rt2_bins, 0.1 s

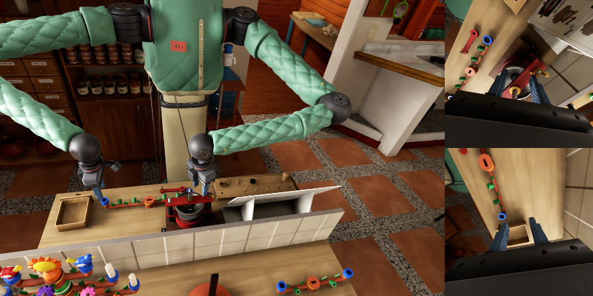R 560 -374 212, 0 0 -100, 100 0 0, 43. L 608 -13 223, 0 0 -100, 89 47 0, 46. Base. Camera 1236 -127 975, -73 21 -65, 21 97 9

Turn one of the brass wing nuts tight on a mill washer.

0 128 128 128 128 128 128 156 124 133 128 128 128 127 147 128 128 128
